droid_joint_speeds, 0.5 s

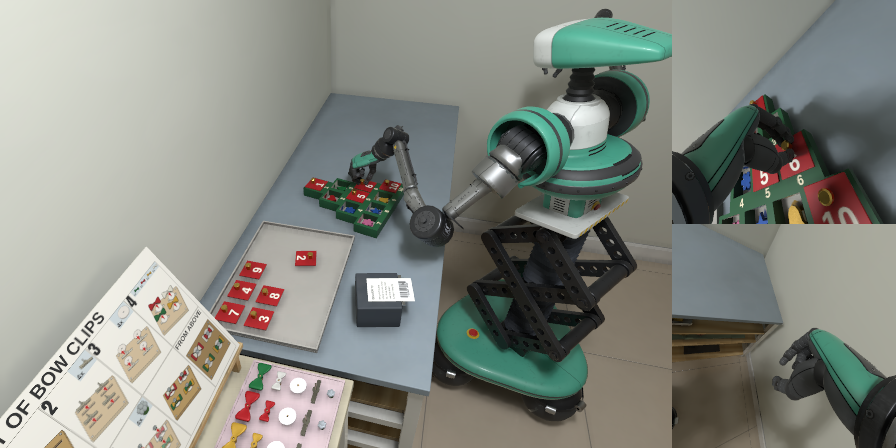R joints 19 61 43 132 77 -114 22, 362 -387 304, 0 0 -100, 100 -1 0, 10, tips 15 29 124, 15 65 126, 6 44 74, -10 40 66, -22 39 59. L joints 23 46 -12 115 20 -90 52, 521 344 51, 0 2 -100, -86 -51 -1, 8, tips 15 -34 124, 24 -57 125, 6 -59 125, -10 -41 60, -22 -40 54. Torso joints 190. Base. Camera -447 1177 928, 61 -46 -64, -60 -80 0

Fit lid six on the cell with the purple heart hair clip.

[-0.01, -0.02, 0.03, 0.01, 0.00, -0.02, -0.02, 0.89, 0.000, 0.000, 0.000, 0.000, 0.000, 0.000, 0.000, 0.000, 0.000, 0.000, 0.000, 0.000, 0.000, 0.000, 0.000, 0.06, 0.01, 0.03, 0.06, 0.02, -0.08, -0.01, 1.00, 0.000, 0.000, 0.000, 0.000, 0.000, 0.000, 0.000, 0.000, 0.000, 0.000, 0.000, 0.000, 0.000, 0.000, 0.000, 0.001, 0.000, 0.000, 0.000]
